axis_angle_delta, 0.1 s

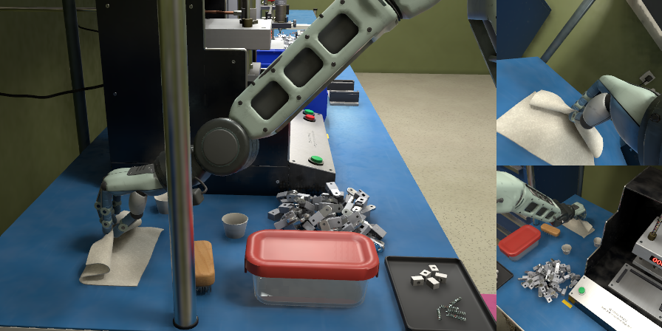R 967 -50 50, 42 0 -91, 91 0 42, 0, tips 12 27 104, 16 38 104, 4 37 104, -11 38 102, -24 40 92. Camera 721 669 434, 5 -93 -37, -100 -6 0

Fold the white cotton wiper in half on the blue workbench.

position: -1.5 0.1 -1.5; rotation: 0.06 -1.00 -0.03 1.3; thumb: 0.2 1.6 -0.6; index: 0.1 -0.9 -0.4; middle: 0.0 -0.2 -0.2; ring: 0.0 0.0 0.0; little: 0.0 0.0 0.0
